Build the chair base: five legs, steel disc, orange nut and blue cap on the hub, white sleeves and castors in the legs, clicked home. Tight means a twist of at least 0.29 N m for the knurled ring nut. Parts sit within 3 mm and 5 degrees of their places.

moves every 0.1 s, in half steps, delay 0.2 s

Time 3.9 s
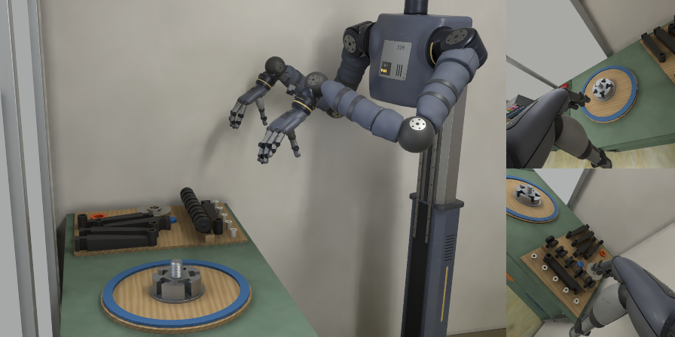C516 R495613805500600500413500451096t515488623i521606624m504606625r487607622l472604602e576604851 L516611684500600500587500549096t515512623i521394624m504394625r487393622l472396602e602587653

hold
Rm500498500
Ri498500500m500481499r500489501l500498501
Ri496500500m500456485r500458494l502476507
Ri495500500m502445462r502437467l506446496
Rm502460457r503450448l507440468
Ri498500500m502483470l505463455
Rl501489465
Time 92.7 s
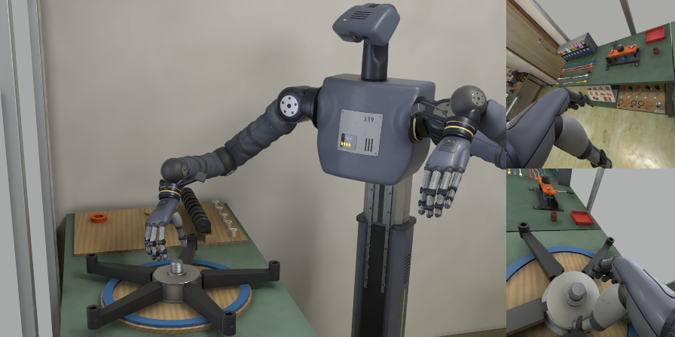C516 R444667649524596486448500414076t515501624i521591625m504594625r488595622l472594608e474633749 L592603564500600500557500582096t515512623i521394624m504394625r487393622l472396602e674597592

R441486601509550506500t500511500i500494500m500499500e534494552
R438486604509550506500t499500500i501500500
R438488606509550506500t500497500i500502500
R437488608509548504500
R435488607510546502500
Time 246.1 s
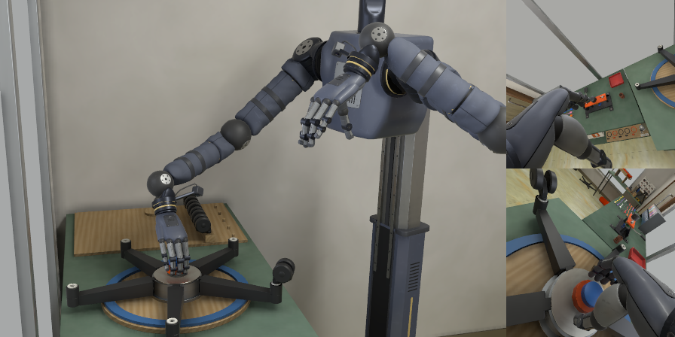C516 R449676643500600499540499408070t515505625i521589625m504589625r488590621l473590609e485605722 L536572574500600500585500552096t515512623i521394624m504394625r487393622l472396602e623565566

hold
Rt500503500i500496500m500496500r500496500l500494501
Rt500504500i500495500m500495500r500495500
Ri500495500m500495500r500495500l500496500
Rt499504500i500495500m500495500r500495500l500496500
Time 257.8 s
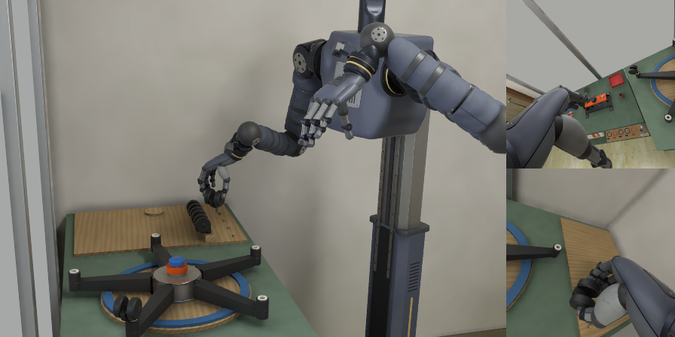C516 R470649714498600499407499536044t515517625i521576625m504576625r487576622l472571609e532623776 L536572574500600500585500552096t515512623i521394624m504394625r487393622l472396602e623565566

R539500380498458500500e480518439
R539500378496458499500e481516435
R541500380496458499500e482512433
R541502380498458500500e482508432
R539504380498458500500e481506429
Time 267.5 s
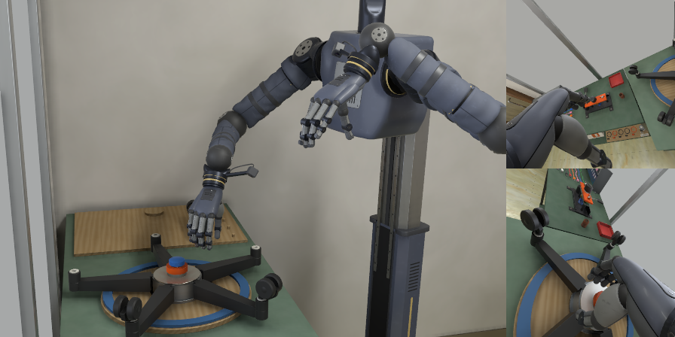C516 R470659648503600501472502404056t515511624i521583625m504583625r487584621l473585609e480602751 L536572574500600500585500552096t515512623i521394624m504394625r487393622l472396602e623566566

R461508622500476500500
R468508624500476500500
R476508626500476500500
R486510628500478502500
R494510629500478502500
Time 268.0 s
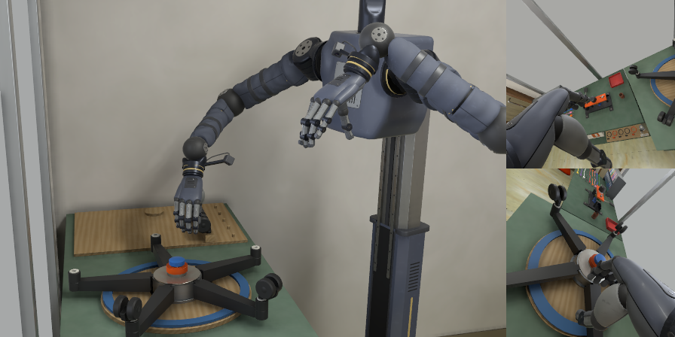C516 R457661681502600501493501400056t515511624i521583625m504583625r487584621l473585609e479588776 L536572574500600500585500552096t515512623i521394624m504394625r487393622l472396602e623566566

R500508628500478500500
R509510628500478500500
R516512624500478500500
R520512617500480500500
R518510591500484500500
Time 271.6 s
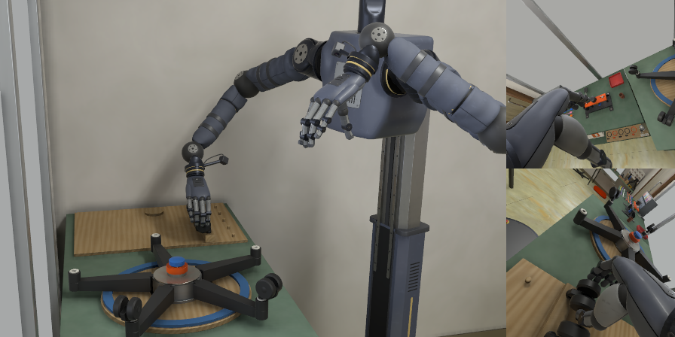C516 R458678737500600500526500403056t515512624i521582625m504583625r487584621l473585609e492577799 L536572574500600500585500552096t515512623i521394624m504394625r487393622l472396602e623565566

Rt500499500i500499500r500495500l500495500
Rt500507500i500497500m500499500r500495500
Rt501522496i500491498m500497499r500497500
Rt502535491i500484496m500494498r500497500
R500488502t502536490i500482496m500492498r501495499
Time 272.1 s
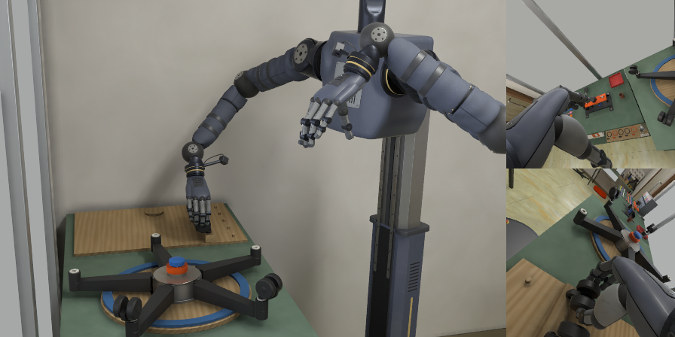C516 R459678737500600500526500403048t515514624i521577626m504576625r487575622l472576609e492577799 L536572574500600500585500552096t515512623i521394624m504394625r487393622l472396602e623565566

R502466500t502536489i499479495m500489497l500497500
R495450495500508500500
R481452485500522500500t502535489
R469462476500536502500
R460472469500546502500
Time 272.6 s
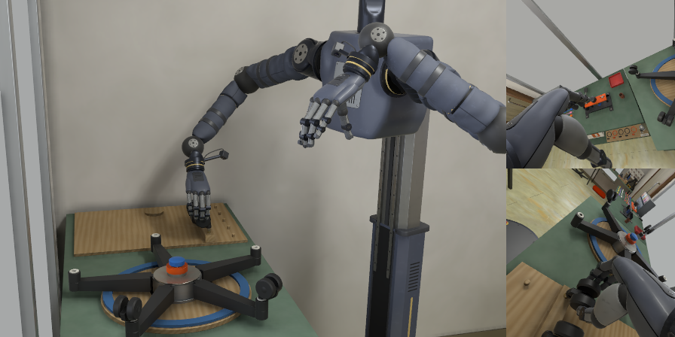C516 R458673737500600500525500403044t516518624i521576625m504577625r488576622l472574609e492573801 L536572574500600500585500552096t515512623i521394624m504394625r487393622l472396602e623565566

R455480468500552502500
R455484468501554502500
R459484467501552502500
R465484468500546502500
R466486471500542502500
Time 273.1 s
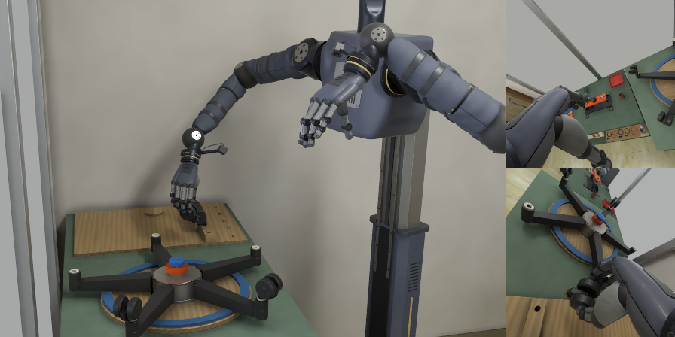C516 R447665729499600501481501402044t516518624i520577625m504577625r488576622l472573609e491569802 L536572574500600500585500552096t515512623i521394624m504394625r487393622l472396602e623565566

R464488470500544500500
R462488470500548500500
R457488468501552502500
R455488468501554502500t500535489
R453488465501554502500
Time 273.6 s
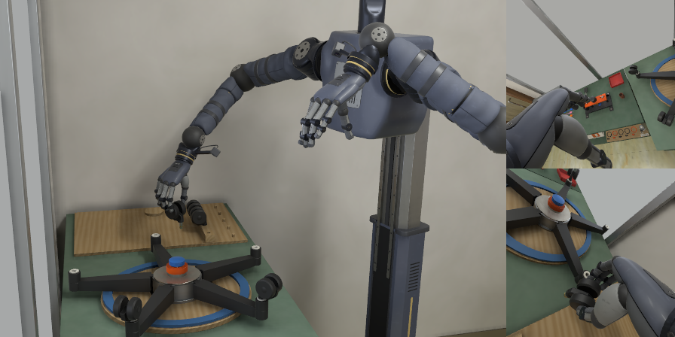C516 R438661720498600502442501418044t516518624i520577625m504577625r488576622l472573609e488573798 L536572574500600500585500552096t515512623i521394624m504394625r487393622l472396602e623565566

R455490466501554502500
R460494469501548502500
R467498475502540500500
R481500485502524500500
R493500496
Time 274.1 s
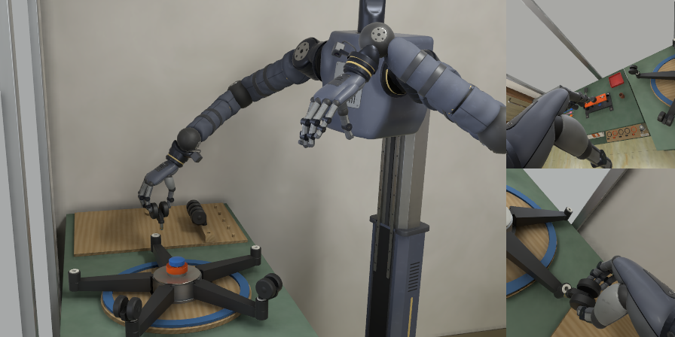C516 R427659712498600504413500451044t515518624i520577625m504577625r488576622l472573609e486586788 L536572574500600500585500552096t515512623i521394624m504394625r487393622l472396602e623565566

hold
R502500500 L501498502
hold
hold
hold
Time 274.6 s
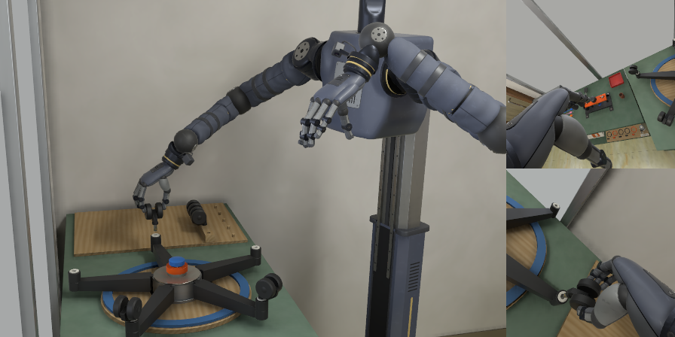C516 R423659710498600505406500465044t515518624i520577625m504577625r488576622l472573609e485589784 L536572574500600500585500552096t515512623i521394624m504394625r487393622l472396602e623565566

R500500498
hold
R502500500
hold
hold
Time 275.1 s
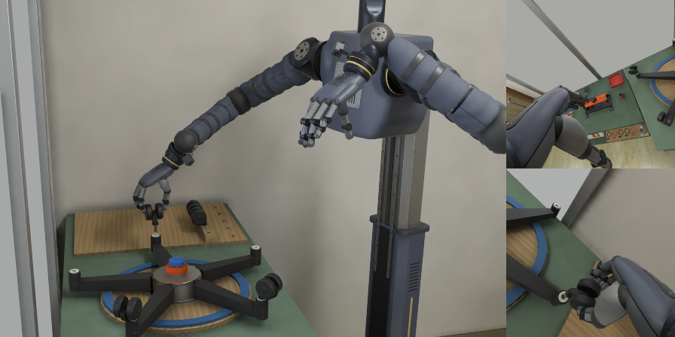C516 R423659709499600505406500465044t515518624i520577625m504577625r488576622l472573609e485589784 L536572574500600500585500552096t515512623i521394624m504394625r487393622l472396602e623566566

R500508500501498502500t501541485i500476494m501488497r500494499
R502518500t503551477i500469491m501484496r500492498
R502524500502498500500t504553475m500483495
R500524502t505554474i499466490m500481495r501491498l500498500
R500526500i499466489
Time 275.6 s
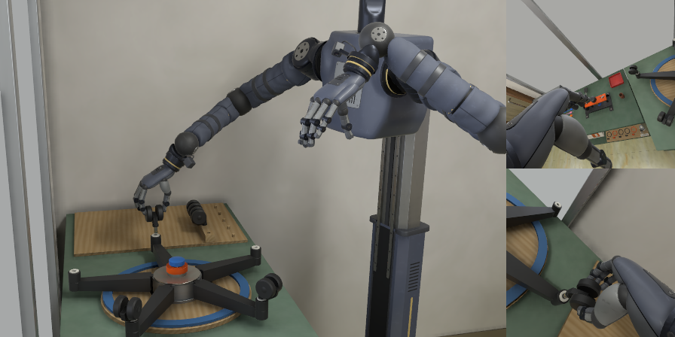C516 R424661709497600506407500464044t515518624i521576625m505577625r487576622l472573609e486590784 L536572574500600500585500552096t515512623i521394624m504394625r487393622l472396602e623566566

R500526500
R502516500m500481494
hold
R502504500500500500500
hold
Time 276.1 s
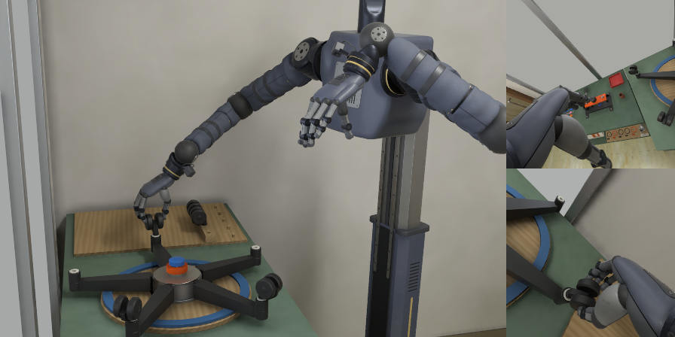C516 R423667709497600506407499463043t514518624i523576626m505577626r487576621l472571609e486593782 L536572574500600500585500552096t515512623i521394624m504394625r487393622l472396602e623565566

hold
R502514500500502500500
R502524500500506500500
R501532502500508498500t507555473i497468489r501492499
R501540502500506498500
R501540502
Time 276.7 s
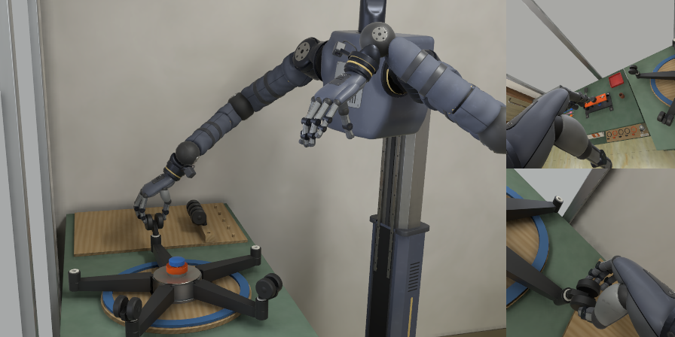C516 R423667709496600505406498465043t513518624i523575626m505577625r487576621l472571609e487594782 L536572574500600500585500552096t515512623i521394624m504394625r487393622l472396602e623565566

hold
hold
R503528505
R503516505
R501506504
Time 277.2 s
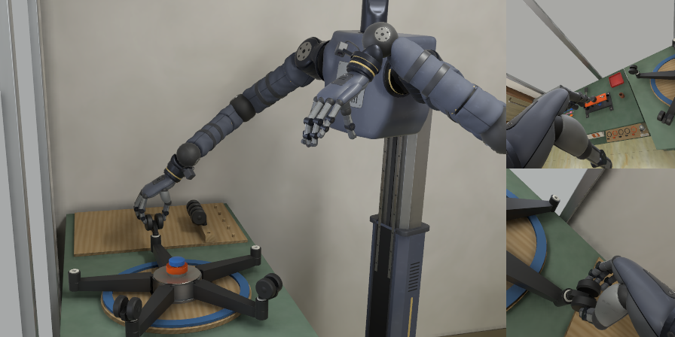C516 R423668709495600505405497468043t511517624i523574625m505576625r487576621l472571609e487595781 L537572574500600500585500552096t515512623i521394624m504394625r487393622l472396602e623565566

R501496502
R503496503500502498500
R501496502
hold
R501496504
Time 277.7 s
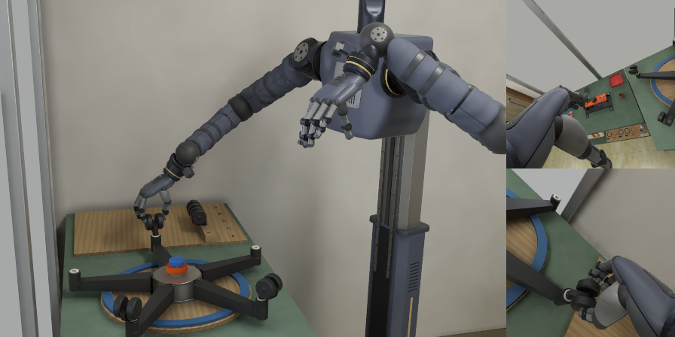C516 R423667709497600506405499468043t511518624i523575625m505577625r487576621l472571609e487594781 L536572574500600500585500552096t515512623i521394624m504394625r487393622l472396602e623566566

R501498504t507544484i497476493m499486496r501494499
Rt502516497i499491499m500495499r500498500
R501498502t500499500i500501500m500501500r500501500l500501500
Rt500498500i501502500m500502500r500502500l500503500
Rt500497500i501503500m500503500r500503500l500504500
Rt500496500i500503500m500503500r500504500l500505500
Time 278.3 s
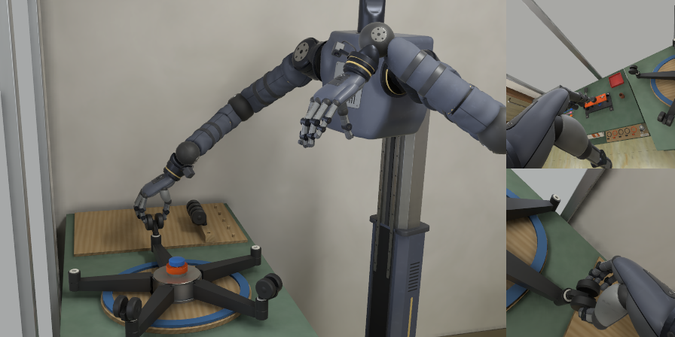C516 R423667709497600506405499468046t512516624i523576626m505578626r487577621l472571609e487594782 L536572574500600500585500552096t515512623i521394624m504394625r487393622l472396602e623566566

Rt501490500i499510500m499510500r500511500l501511500
Rt502493500i498509500r501507500
Rt503497500i498504500m499504500r501502500
Rt502501500i499498500m500497500l500504500
Rt501502500l499503500
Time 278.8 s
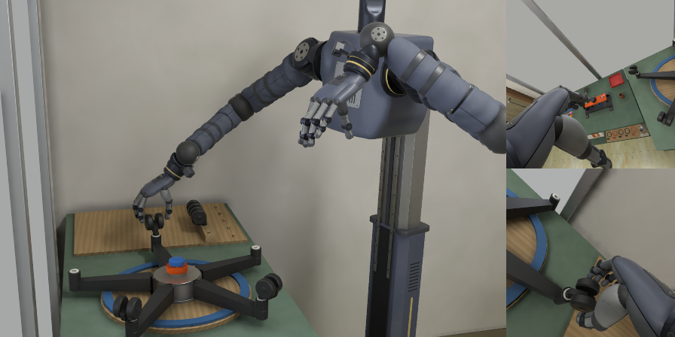C516 R424667710497600506405499469065t513507624i522586626m505588626r487587622l473583609e487594782 L536572574500600500585500552096t515512623i521394624m504394625r487393622l472396602e623566566

hold
R500496500
R500476500
R502456492500496500500
R514464460500482500500
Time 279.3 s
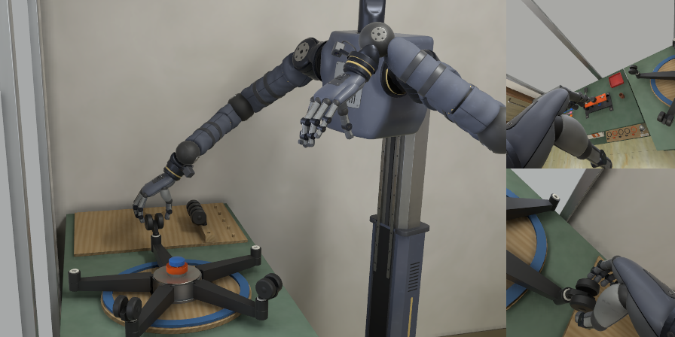C516 R424667710497600506405499469061t514509624i521585626m504585626r488585622l472587609e487594782 L536572574500600500585500552096t515512623i521394624m504394625r487393622l472396602e623566566

R528486423498466500500
R539500394497454497500
R543504381499448498500
R544506377499446498500e473514437
R546508378497448497500e473510429
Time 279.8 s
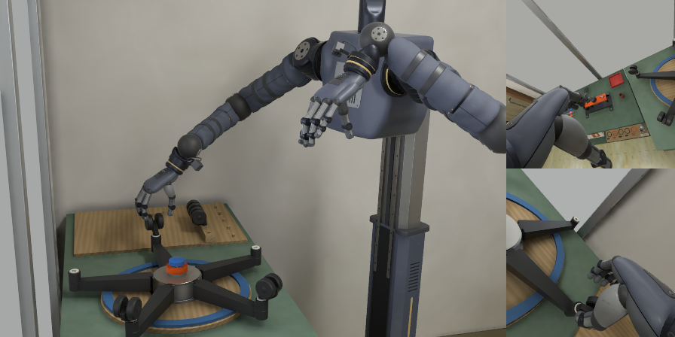C516 R429660695497600504415499448061t514509624i521585626m504585626r488585622l472587609e484594778 L536572574500600500585500552096t515512623i521394624m504394625r487393622l472396602e623566566

R545510379497448497500
R543512379497446497500
R542512383499448496500
R538512392499454498500
R529514419499464498500
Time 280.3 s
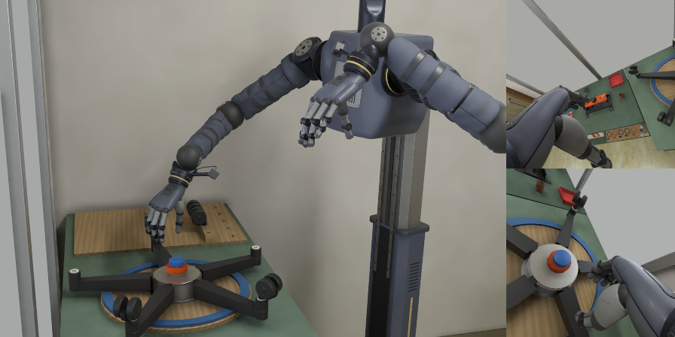C516 R442663662498600501451500413061t514509624i521585626m504585626r488585622l472587609e478597757 L536572574500600500585500552096t515512623i521394624m504394625r487393622l472396602e623565566

R520514447499476498500
R510508476498488500500
R503502495
hold
hold
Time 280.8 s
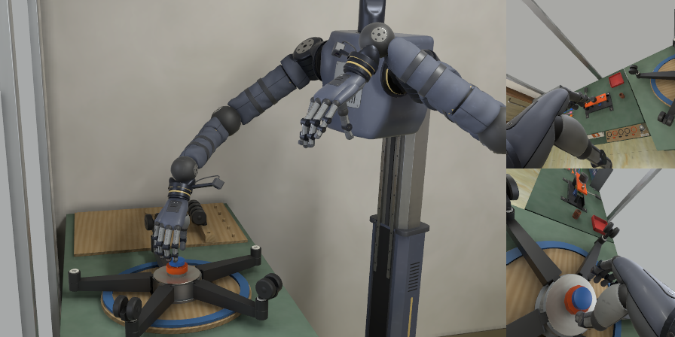C516 R449666642500600500477500403061t515509624i521585626m505585626r488585622l472587609e476598740 L536572574500600500585500552096t515512623i521394624m504394625r487393622l472396602e623565566

R500500500
hold
R500508500t500495500i500505499m499504499r500505500l500504499
R500524500
R502534500i500504500
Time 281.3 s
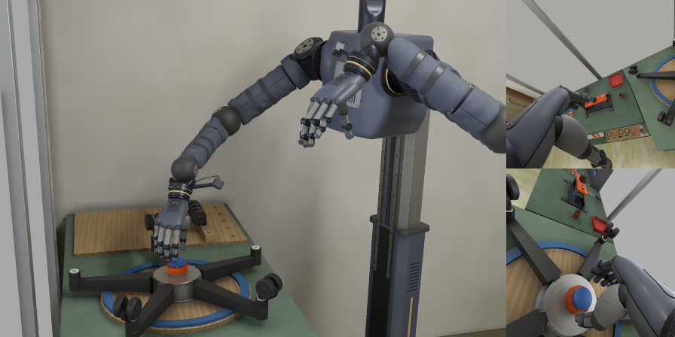C516 R449666642500600500478500402061t515509624i521585626m504585626r488585622l472587609e476598740 L536572574500600500585500552096t515512623i521394624m504394625r487393622l472396602e623565566

R502538500m500501500l500502500
R500534502
R500524500
R500514500
hold
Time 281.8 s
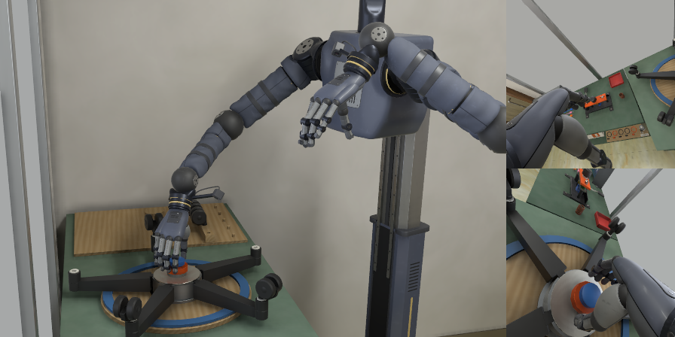C516 R449674642500600500478500403070t514504624i521590625m504589625r488590622l472592608e479601737 L536572574500600500585500552096t515512623i521394624m504394625r487393622l472396602e623565566

hold
hold
R500500500
Rt501505500i500496500m500496500r500496500l500494501
Rt501506500i500495500m500495500r500495500
Rm500495500r500495500l500494500
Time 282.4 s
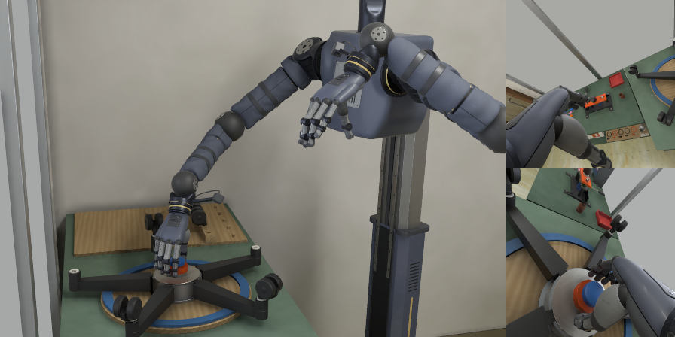C516 R449676642500600500478500403070t514504624i521589626m504589625r488590622l472591608e479602736 L536572574500600500585500552096t515512623i521394624m504394625r487393622l472396602e623565566

Rt500505500i500495500m500495500r500495500l500496500
Rt500505500i500495500m500495500r500495500l500495500
Ri500495500m500495500r500495500l500495500
Rt500499500i500495500m500495500r500495500l500495500
Ri500495500m500495500r500495500l500495500
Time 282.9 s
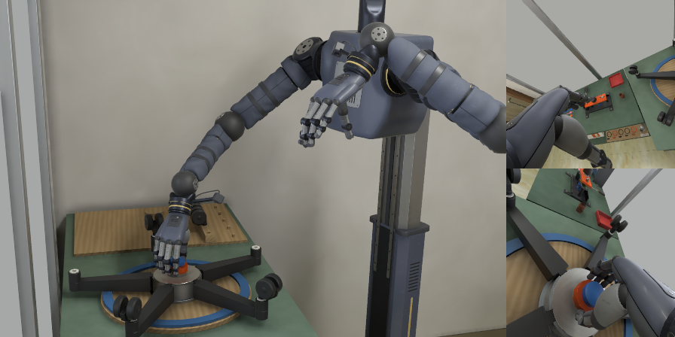C516 R449676642500600500478500402056t515511624i521582625m504581625r488582622l472582609e479602736 L536572574500600500585500552096t515512623i521394624m504394625r487393622l472396602e623565566

Ri500495500m500501500r500495500l500495500
Rt500511499m500498499r500496500l500498500
Rt502534493i499486497m500492498
Rt505552482i499475493m501486496
R500500500500502500500t506555478i499470491m501484496
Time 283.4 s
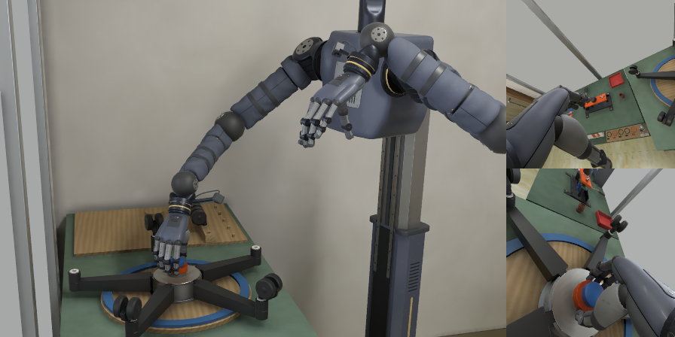C516 R449676642500600500478500403051t515512624i521577626m504579625r488574622l472575609e479602736 L536572574500600500585500552096t515512623i521394624m504394625r487393622l472396602e623565566

R499500498500512500500t505554477i499467490m501480495r500498500l500498500
R499500498500526500500t505554476r500496500l500497500
R499500498500540500500r500497500
R497500497502548500500t509555475m500479494r500492498
R494500499502554500500
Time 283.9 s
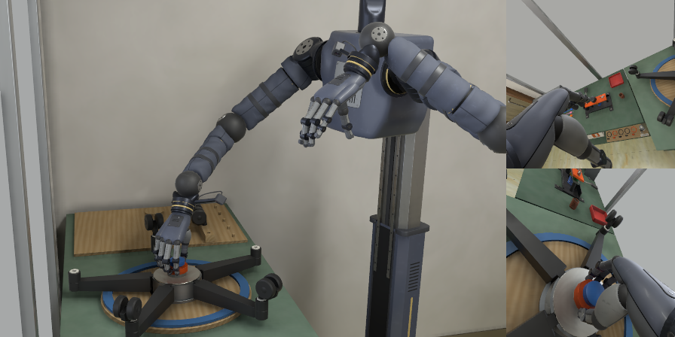C516 R450676642500600500469500405047t513515624i524576626m505579625r488573622l472573609e480603737 L536572574500600500585500552096t515512623i521394624m504394625r487393622l472396602e623565566

R492500500500556502500t518555475i495471490m499478494r501490497e528528488
R489500501500558502500t523556475r501490497e527526484
R488498505502560500500t528556475i496475491
R488498507502562499500t531556475r500489497
R490498508502562500500 L497500503
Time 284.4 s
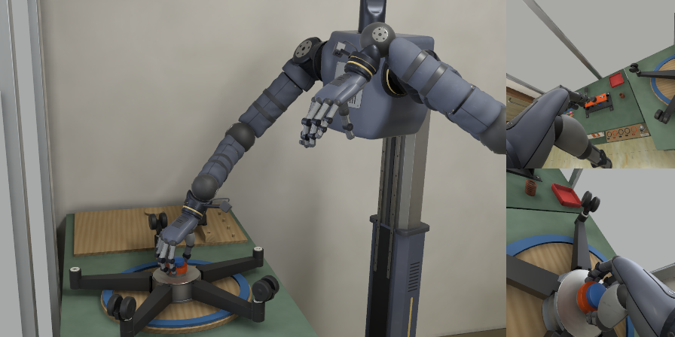C516 R450676641500600499431499427045t497516622i523571625m507579625r488576622l472572609e487610735 L536572574500600500585500552096t515512623i521394624m504394625r487393622l472396602e623566566

R494500507502560500500t526557473i495473490r500491498
R497500503502556500500t522556473i495470489m498478493
R500500500502544500500 L502498500
R500500498500530500500
R501500496500516502500t508554474i499466489m501481494r501497500 L500500500
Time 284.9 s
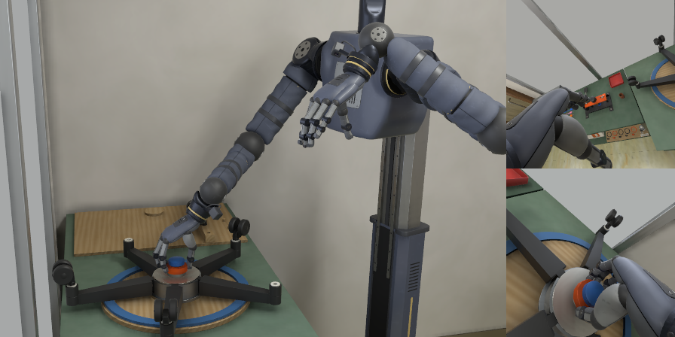C516 R448676642500600501404501474047t519516624i522577625m503578625r487569621l472572609e495615727 L536572574500600500585500552096t515512623i521394624m504394625r487393622l472396602e622566566

Rt502553476i500465489
R503498495500502500500
Rt498553476r500502501
Rt497552476i498464488
Rt498542485i498472492m502486496
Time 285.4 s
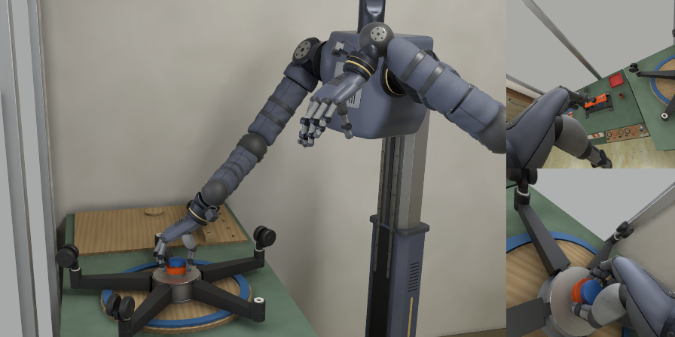C516 R448676643500600501401500484045t528517624i522578625m502576625r488566620l472572609e497616723 L536572574500600500585500552096t515512623i521394624m504394625r487393622l472396602e622566566

Rt499515498i500490499m501495499r500499500
Rt501499500i502501500m500501500r500499499l500501500
Rt501498500i501502500m500502500r500501499l500503500
Rt501498499i501503500m500503500r500503500l500504500
R503500495t501497499i500504500m500504500r500504500l500505500
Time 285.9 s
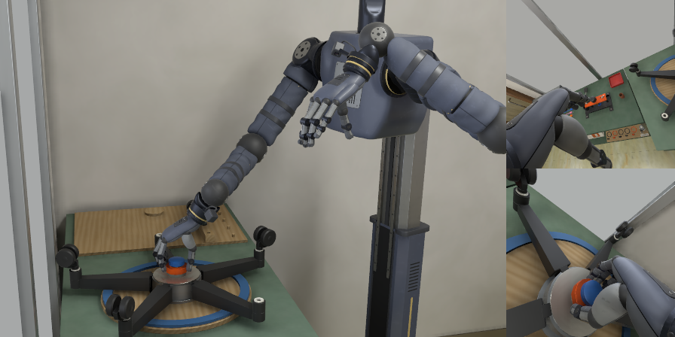C516 R448676643500600501401500484049t527514624i522579626m502578625r487568621l472573609e497615723 L536572574500600500585500552096t515512623i521394624m504394625r487393622l472396602e623566566

Rt495489500i500511500m501512500r501513501l500514500
Rt491490501i499510500m502514500r501522500l501512500
Rt490494501i499504500m502508500r500519500
Ri499499500m501499500r500508500l501503499
R500496500t496501500m500496500r500499500
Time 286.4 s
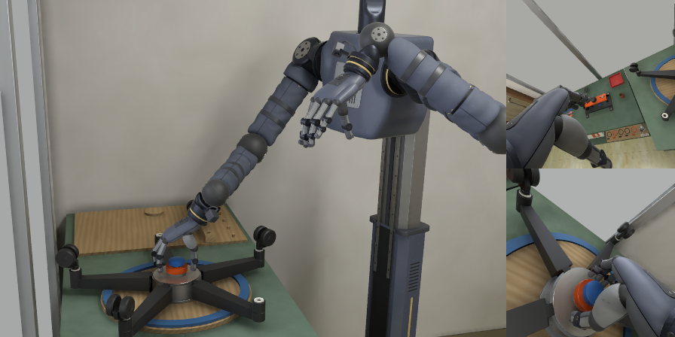C516 R449676642500600501401500484072t521504624i522591626m503592625r488587621l472588609e497615723 L536572574500600500585500552096t515512623i521394624m504394625r487393622l472396602e623566566

R500478502
R500458506500502500500e486494513
R499458527500508500500t499501500e489496528
R500470556500518500500e495504544
R501482587500528500500
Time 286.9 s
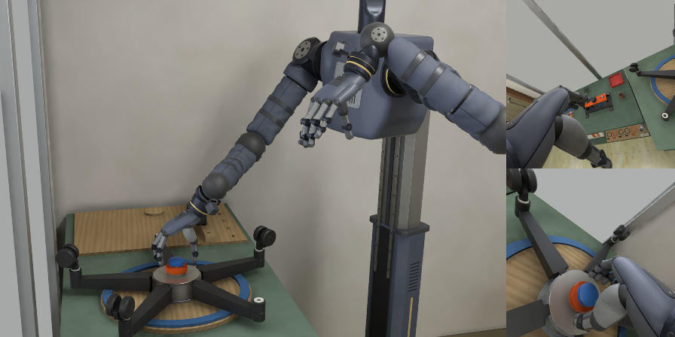C516 R449672642500600501401500484069t516505624i521589626m504589625r488589621l473590609e495615724 L536572574500600500585500552096t515512623i521394624m504394625r487393622l472396602e623566566

R500488612500536500500
R502494622500538500500
R501494624500540500500
R500496622500540498500e515502578
R500496622500540498500
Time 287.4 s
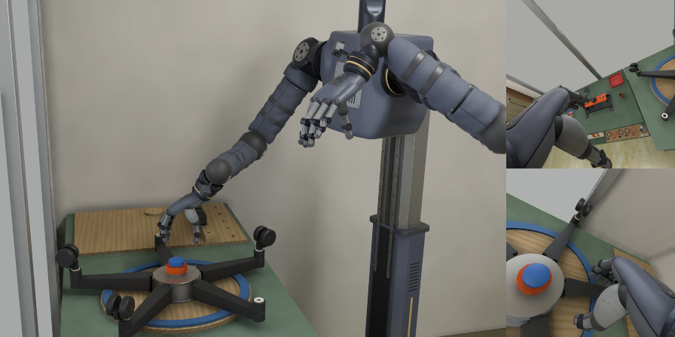C516 R448666670500600500401500514069t515505624i521589626m504589625r488589621l473590609e497618742 L536572574500600500585500552096t515512623i521394624m504394625r487393622l472396602e623566566

R500496622500540500500
R502498622502540500500
R501498624502540500500
R502498622500540498500e521484571
R500498622500540498500e520480569
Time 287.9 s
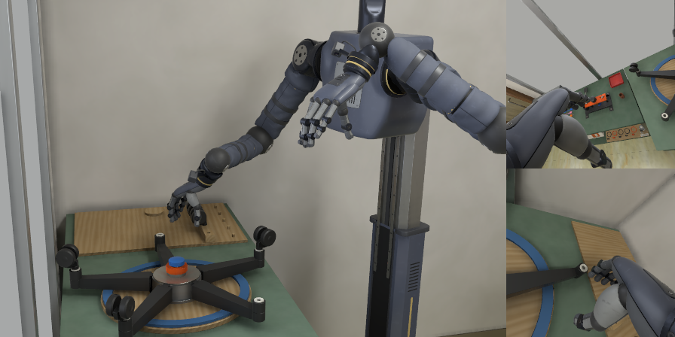C516 R448665703500600500414500550069t515505624i521589626m504589625r488589621l473590609e503618763 L536572574500600500585500552096t515512623i521394624m504394625r487393622l472396602e623566566

R500498622502540500500e523478564
R502498622502540500500
R502498622502538500500
R502500622500538500500
R500500620500540500500
